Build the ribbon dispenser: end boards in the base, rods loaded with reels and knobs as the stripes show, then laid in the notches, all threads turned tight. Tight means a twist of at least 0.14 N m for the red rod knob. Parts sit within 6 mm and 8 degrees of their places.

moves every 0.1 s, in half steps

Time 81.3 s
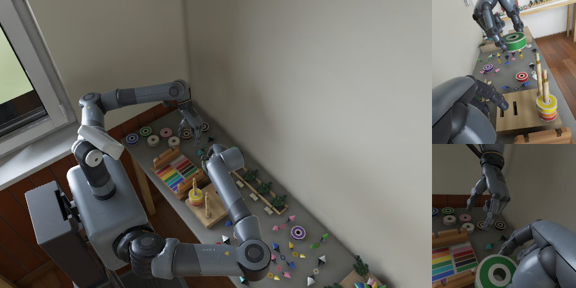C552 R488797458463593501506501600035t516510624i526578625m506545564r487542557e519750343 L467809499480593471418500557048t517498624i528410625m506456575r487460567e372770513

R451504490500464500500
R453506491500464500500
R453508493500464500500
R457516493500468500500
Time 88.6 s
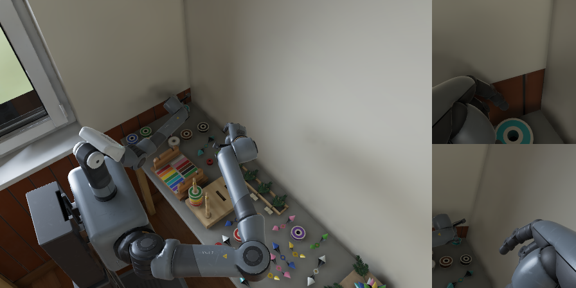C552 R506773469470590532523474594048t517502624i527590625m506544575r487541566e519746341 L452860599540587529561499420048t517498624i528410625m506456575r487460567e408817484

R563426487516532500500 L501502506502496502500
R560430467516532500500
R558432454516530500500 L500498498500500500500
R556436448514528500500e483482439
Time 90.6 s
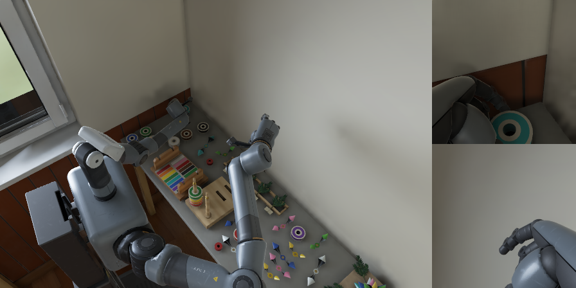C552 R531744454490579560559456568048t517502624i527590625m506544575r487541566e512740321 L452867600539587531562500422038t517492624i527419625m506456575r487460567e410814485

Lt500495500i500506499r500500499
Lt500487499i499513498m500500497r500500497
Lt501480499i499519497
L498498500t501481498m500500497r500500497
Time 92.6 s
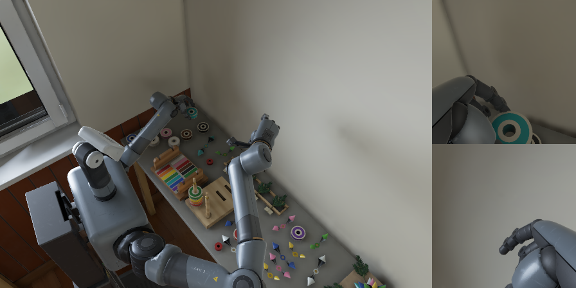C552 R531744454490579560559456568048t517502624i527590625m506544575r487541566e512740321 L466830559548587492482501402036t516490624i526421625m506455563r487458557e389824472

L523462443498538500500
L523460443498538500500
L523462443500538500500
L523462443500538500500
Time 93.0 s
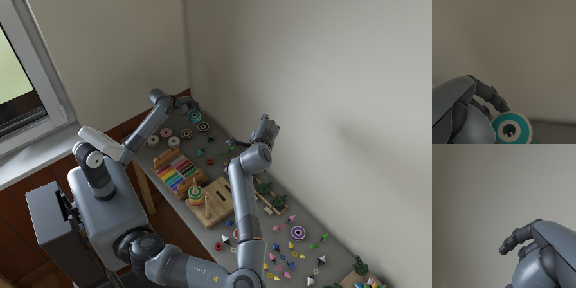C552 R531744454490579560559456568048t517502624i527590625m506544575r487541566e512740321 L471821546544587479455501411036t516490624i526421625m506455563r487458557e386823474

L523462443498536500500
L525462443498538500500
L525462443498538500500
L523462443498536500500
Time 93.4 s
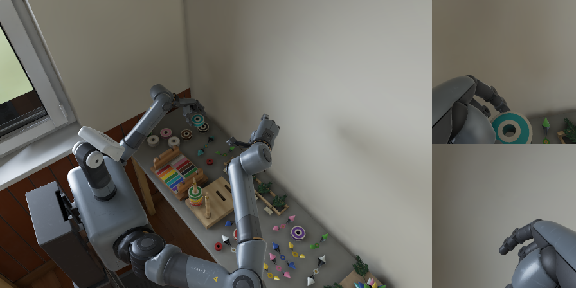C552 R531744454490579560559456568048t517502624i527590625m506544575r487541566e512740321 L475813532536587467431501427036t516490624i526421625m506455563r487458557e386821478

L523462445500536500500
L523462445500536500500
L525460443498536500500
L525460441498538500500
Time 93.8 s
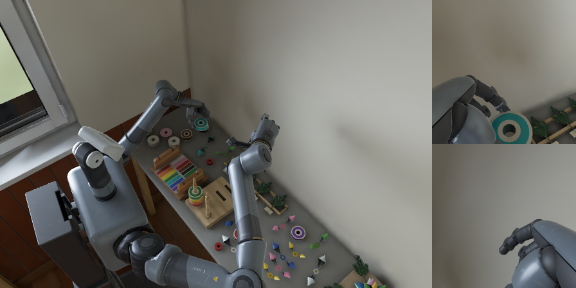C552 R531744454490579560559456568048t517502624i527590625m506544575r487541566e512740321 L480804519525587458414501449036t516490624i526421625m506455563r487458557e389818483

L523464441500538500500
L517468440500536500500
L511476439498536500500
L504484436498538500500e502488516
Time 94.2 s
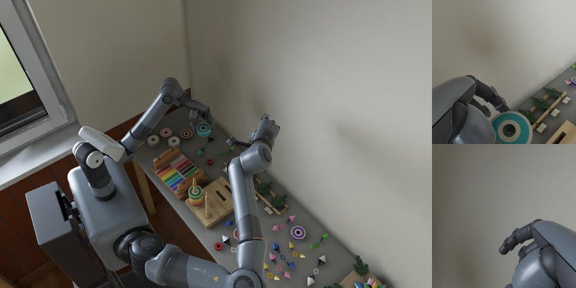C552 R532744454490579560559456568048t517502624i527590625m506544575r487541566e512740321 L483798505512587453403500475036t516490624i526421625m506455563r487458557e395816487

L498492435500538500500t504479497r500499499e485486520
L493498438500536500500e477484521
L491500438498536500500e479484519
L492500436498536500500e490488515
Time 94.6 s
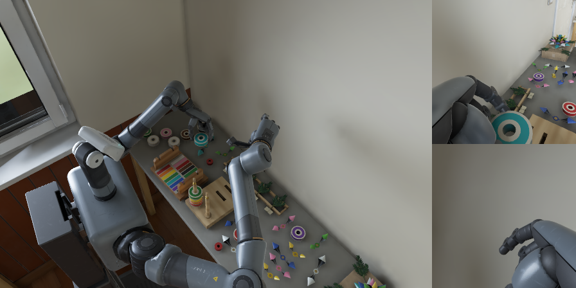C552 R531744454490579560559456568048t517502624i527590625m506544575r487541566e512740321 L481798493500588452400500500035t517490624i526421625m506455563r486457556e391812492

L492500434500536500500e489484519
L492500432500538500500e495484517
L492500434498536500500e509492509
L492498436498536500500e508488513
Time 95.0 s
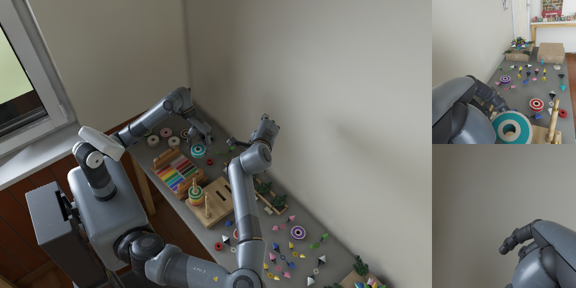C552 R531744454490579560559456568048t517502624i527590625m506544575r487541566e512740321 L478798476485588454405500531035t517490623i526421625m506455563r486457556e391809495

L492498434500538500500e507480519
L492500432500536500500e516486513
L492504434498534500500
L491508438498534500500e519492509
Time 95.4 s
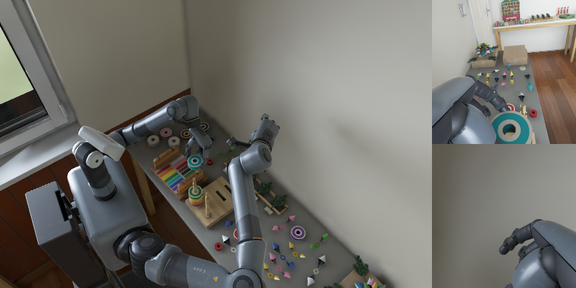C552 R531744454490579560559456568048t517502624i527590625m506544575r487541566e512740321 L475799462473587460417500556035t517490623i526421625m506455563r486457556e394807497

L493524450500528500500e504484515
L495542467500518500500
L497552481500510500500
L499550492
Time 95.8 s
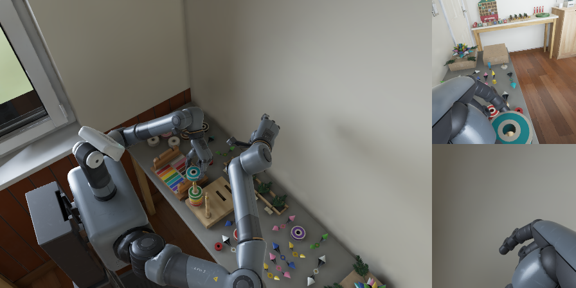C552 R531744454490579560559456568048t517502624i527590625m506544575r487541566e512740321 L474808455468588464425500566035t517490623i526421625m506455563r486457556e394806498

L500530498
hold
hold
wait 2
L500508500
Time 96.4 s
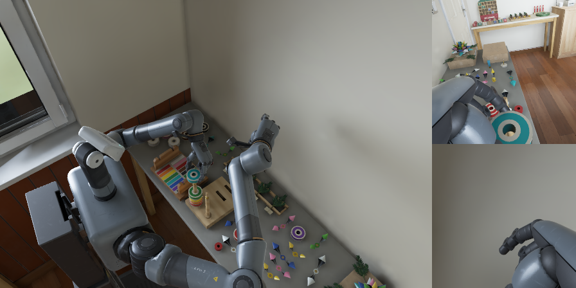C552 R531744454490579560559456568048t517502624i527590625m506544575r487541566e512740321 L474811455468588464425500566035t517490623i526421625m506455563r486457556e392807497

L500516500
L500526500
L500536500
L498542500
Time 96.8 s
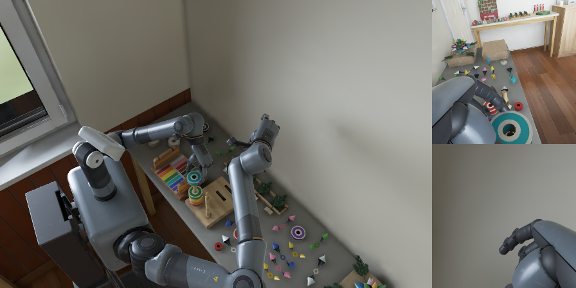C552 R531744454490579560559456568048t517502624i527590625m506544575r487541566e512740321 L474816455468588464425500566035t517490623i526421625m506455563r486457556e390808496

L498546500
L500552500
L500558500
L500560500
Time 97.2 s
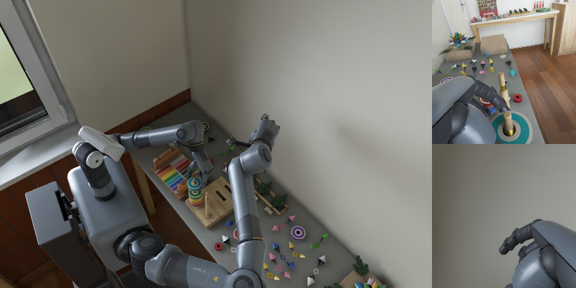C552 R531744454490579560559456568048t517502624i527590625m506544575r487541566e512740321 L474828455468588464425500566035t517490623i526421625m506455563r486457556e387810493

L500558500500500500500t502484499i498515498
L500542500t501495500i500505500
L500526500t500501500i500499500
L500514500t500501500i500499500
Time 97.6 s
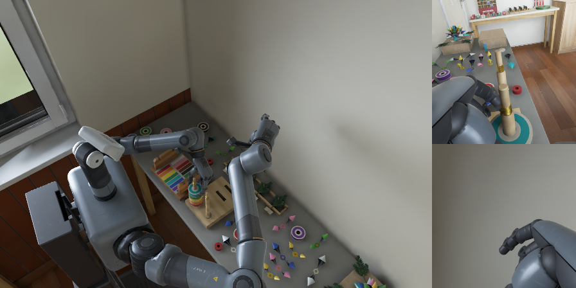C552 R532744454490579560559456568048t517502624i527590625m506544575r487541566e512740321 L474837455468587464425500566037t517491624i527420625m506455563r486457556e386812492

L500504500t500502500i500499500
Lt500502500i500498500
Lt500505500i500493500m500500502r500501502
Lt500507500i501491500m500501506r500501505
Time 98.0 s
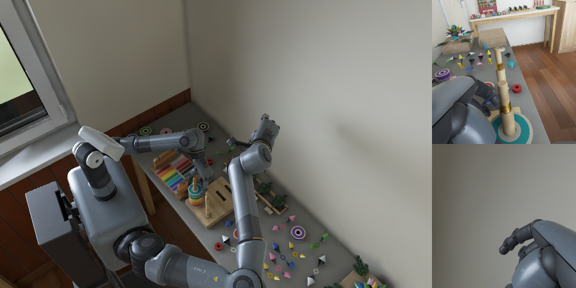C552 R531744454490579560559456568048t517502624i527590625m506544575r487541566e512740321 L474838455468587464425500566042t517494624i527416625m506455564r486457557e386812491

Lt500504500m500502507r500503506
L500496500t500501500i500497500m500501507r500502506
L500476500m500500505r500501505
L500452500m500499504r500500504
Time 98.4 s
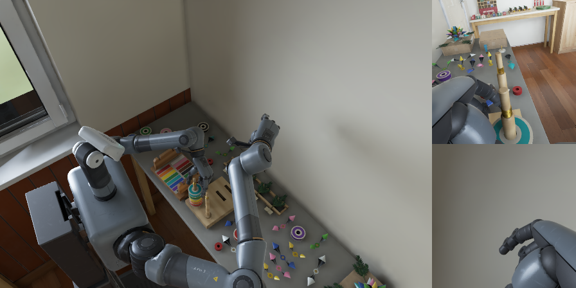C552 R531744454490579560559456568048t517502624i527590625m506544575r487541566e512740321 L474834455468588464425500566048t517498624i528410625m506457573r487460565e386812492

L498430500
L500416500
L508410503
L517418509e542484517
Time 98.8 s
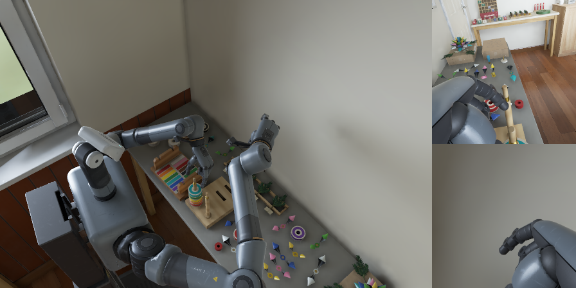C552 R531744454490579560559456568048t517502624i527590625m506544575r487541566e512740321 L475816456468588464425500566049t517498624i528410625m506456575r487460566e390808496

L532440519
L547462525
L550482528
L547494525
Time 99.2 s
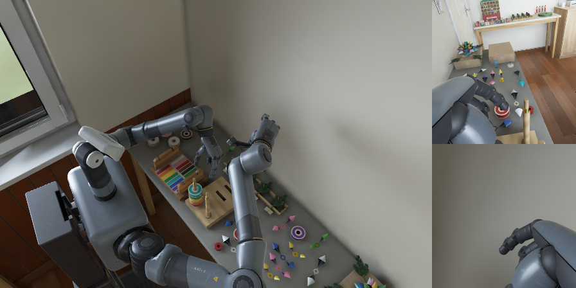C552 R532744454490579560559456568048t517502624i527590625m506544575r487541566e512740321 L485809461468587464425500566049t517498624i528410625m506456575r487460566e401804499

L528500514
hold
L498500500
hold
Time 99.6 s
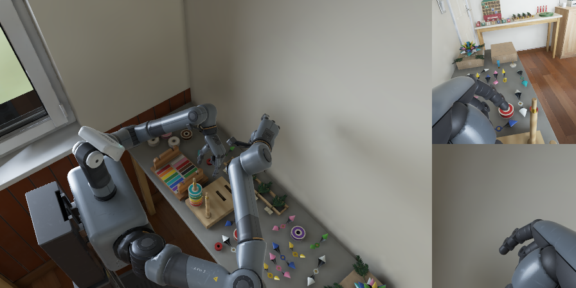C552 R531744454490579560559456568048t517502624i527590625m506544575r487541566e512740321 L487809462468587464425500566049t517498624i528410625m506456575r487460566e405803499

R500498500
R502492500e500490500 L500492500e500494498
R500478500e500476500 L500476500e502478498
R498462500e500462500 L500462500e502464500
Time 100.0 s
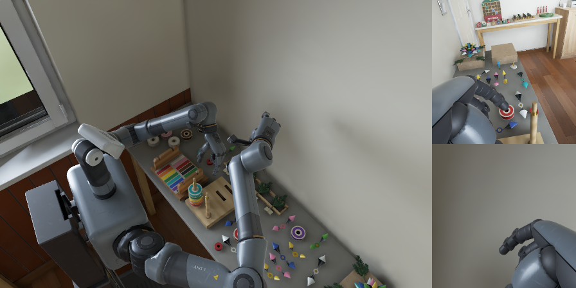C552 R532740454490579560559456568048t517502624i527590625m506544575r487541566e512737321 L488805463468587464425500566049t517498624i528410625m506456575r487460566e405801499

R498450500e500456502 L498452498e502456502
R500448498e500456502 L498450500e502456502
R500454500e500458500 L500454500e502458500
R500458500e500458500 L502458500e502458500
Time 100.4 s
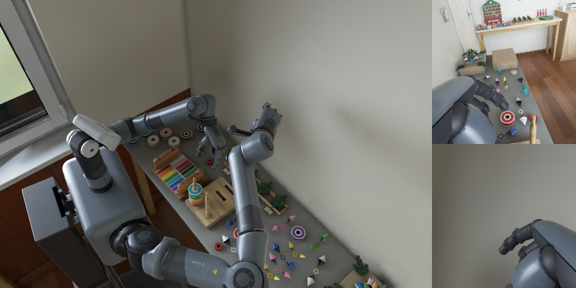C552 R532729454490579560559456568048t517502624i527590625m506544575r487541566e512728321 L487795462468588464425500566049t517498624i528410625m506456575r487460566e405792499

R500460500e500458500 L500460500e500458500
R500460500e500458500 L500460500e500460500
R498462500e500462500 L498462500e500462500
R500468500e500466498 L500468500e498464498
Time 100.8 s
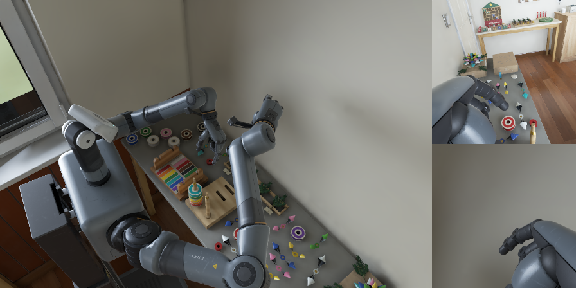C552 R531721454490579560559456568048t517502624i527590625m506544575r487541566e512719321 L487786462468588464425500566049t517498624i528410625m506456575r487460566e405783499

R500480500e500472498 L500480500e496470497
hold
hold
hold
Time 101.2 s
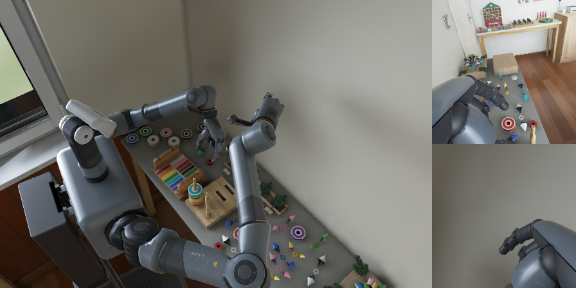C552 R531720454490579560559456568048t517502624i527590625m506544575r487541566e512715321 L487785462468588464425500566049t517498624i528410625m506456575r487460566e405779499

hold
hold
L487516518500494500500
L476536541502488500500
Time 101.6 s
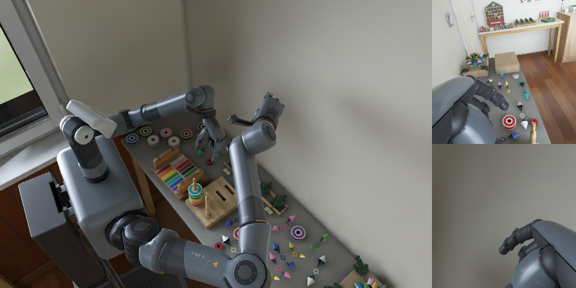C552 R532719454490579560559456568048t517502624i527590625m506544575r487541566e512715321 L487786464469588463424500565049t517498624i528410625m506456575r487460566e403780499

L467550558502484498500
L461558567502480498500
L459564573504478499500
L458566575504478499500
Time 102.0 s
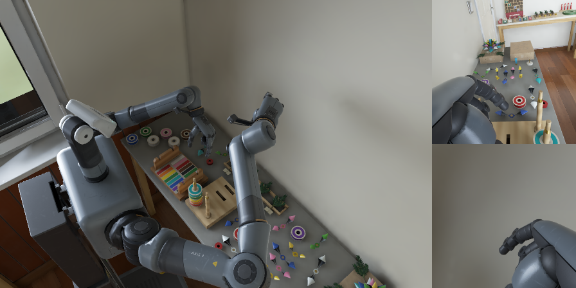C552 R531719454490579560559456568048t517502624i527590625m506544575r487541566e512715321 L478800480476589461414500551049t517498624i528410625m506456575r487460566e387782498

L458568575504478499500
L456568574504478499500
L457566572504478501500
R500500500500502500500 L459566573504478501500
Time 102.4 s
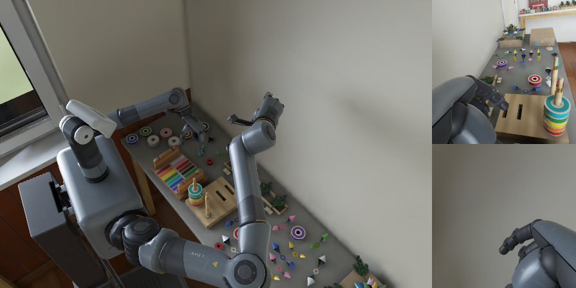C552 R532719454490579560559456568048t517502624i527590625m506544575r487541566e512715321 L469815497483590459407499536049t517498624i528410625m506456575r487460566e375783494

L458566575506478499500
L456568574504478499500
L459568573504478499500
L459564571504478499500
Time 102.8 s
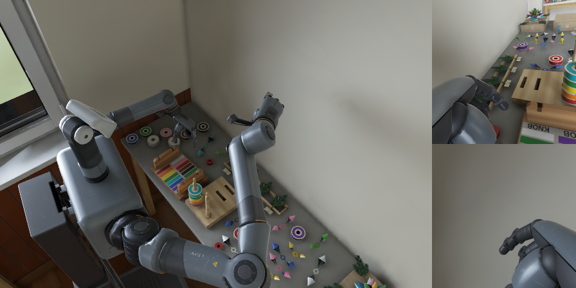C552 R532719454491579560559456567048t517502624i527590625m506544575r487541566e512715321 L460830513492591460402499519049t517498624i528410625m506456575r487460566e368783491

L459566573504478501500
L458568575504478501500
L458568575506478499500
L457566572506478499500
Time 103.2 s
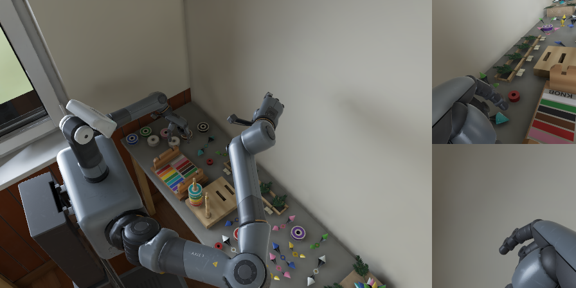C552 R532719454491579560559456567048t517502624i527590625m506544575r487541566e512715321 L453844528498592461400500504049t517498624i528410625m506456575r487460566e367785489

L459564571504478499500
L461562567504478499500
L467552558504482501500
L473542544504486501500
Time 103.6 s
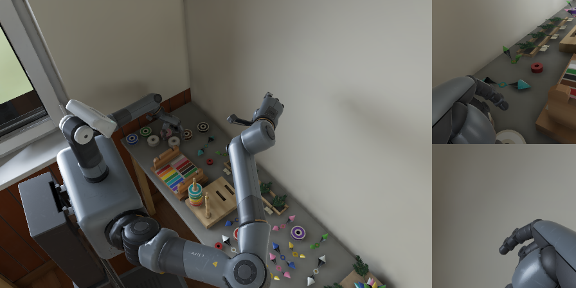C552 R532719454491579560559456567048t517502624i527590625m506544575r487541566e512715321 L444858544505593463401500487049t517498624i528410625m506456575r487460566e372786490

L488522524
L497506508
L500498500
hold
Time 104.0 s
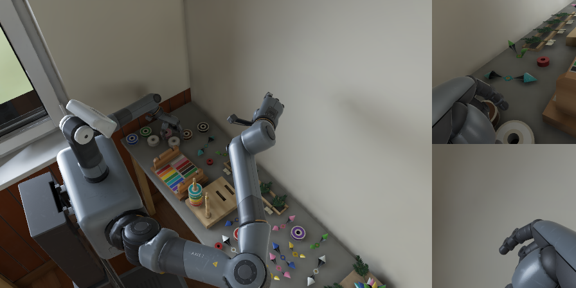C552 R532719454491579560559456567048t517502624i527590625m506544575r487541566e512715321 L443860546506593464401501485049t517498624i528410625m506456575r487460566e374786491

hold
hold
L500508500
L500516500t500498500i500501500
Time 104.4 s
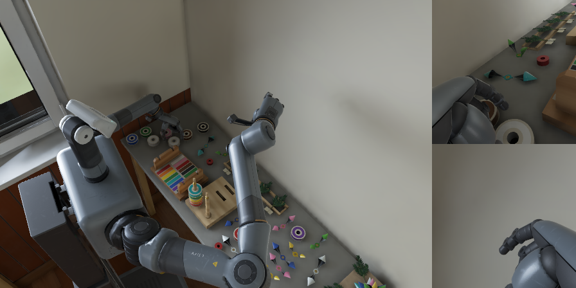C552 R532719454491579560559456567048t517502624i527590625m506544575r487541566e512715321 L443861546506593465401500485049t517498624i528410625m506456575r487460566e374786491

L500524500t500495500i500503500
L500526500
L502524500t500496500i500503500
L500520500t500496500i500503500
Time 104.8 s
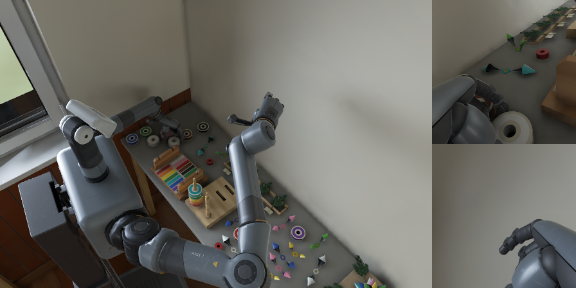C552 R532719454491579560559456567048t517502624i527590625m506544575r487541566e512715321 L443867546506593464401500485042t517493624i527413625m506456575r487460566e378786491

L500510500i500503500
Lt500497500i500503500
Lt500497500i500503500
Li500504500
Lt500497500i500504500
Lt500501500i500500499
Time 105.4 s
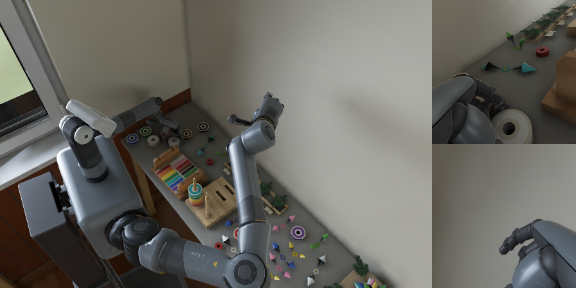C552 R532719454491579560559456567048t517502624i527590625m506544575r487541566e512715321 L443867546506593465401500485036t517490624i527418625m506456575r487460566e379787491

L500496500t500493500i500506499m500500499r500500499
L500472500t501485499i499514499m500500497r500500497
L498444500t501480498i499518498
L500418498m500500497r500500497
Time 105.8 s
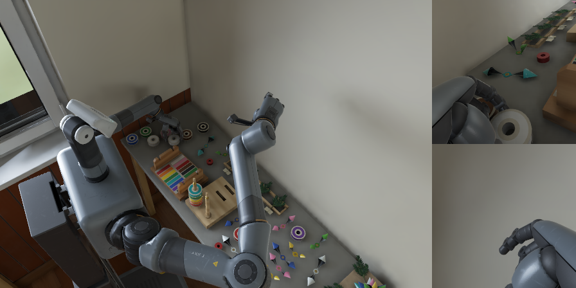C552 R532719454490579560559456567048t517502624i527590625m506544575r487541566e512715321 L443861547506593465401500485034t516488624i527419625m506456572r487460564e375786491

L503404492500502500500t503479497i499520497m500500497r500500497
L509402479500510500500m500500497r500500497
L516410464500518500500m500500497r500500497
L525420445498526500500m500500497r500500497
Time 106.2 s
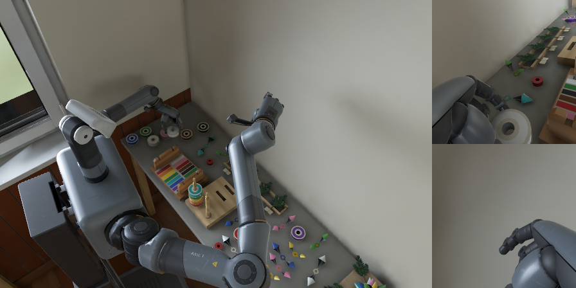C552 R531719454491579560559456567048t517502624i527590625m506544575r487541566e512715321 L444843543504594465400500490033t515487624i527419625m506456569r487460561e365782490

L533430428498532500500
L536434421498536500500m500500497r500499498
L537434419498538500500
L537434419498538500500
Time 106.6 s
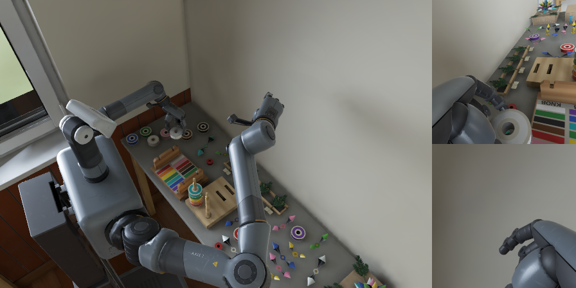C552 R532719454491579560559456567048t517502624i527590625m506544575r487541566e512715321 L451825525494594465402500519033t515487624i527419625m506456565r487459558e363780492

L539434419498538500500t504480497i498521496m500499498r500499499
L539434419498538500500
L539432419498538500500
L537434419498538500500
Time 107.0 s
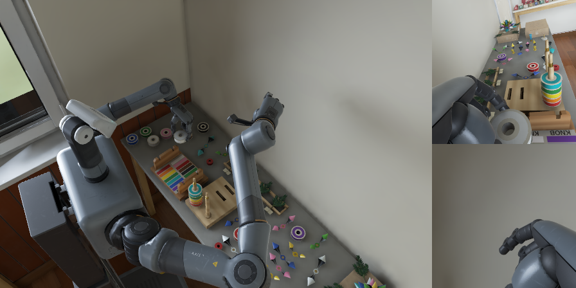C552 R532719454491579560559456567048t517502624i527590625m506544575r487541566e512715321 L459811507484594469411500546034t515487624i527419625m506455563r487458557e368778496

L537434419500538500500
L537434419500538500500
L537434419498538500500
L537438417498538500500t505480497r500499500
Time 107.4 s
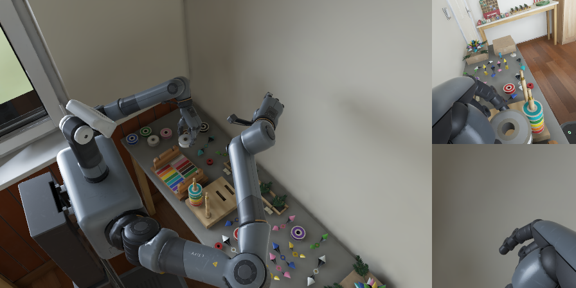C552 R532719454491579560559456567048t517502624i527590625m506544575r487541566e512715321 L466796489475594475429500570034t515487624i527419625m506455563r487458557e380776502

L537444417498538500500e571478525
L537462417498536500500e569472525
L537484419498536500500
L535504416498538500500
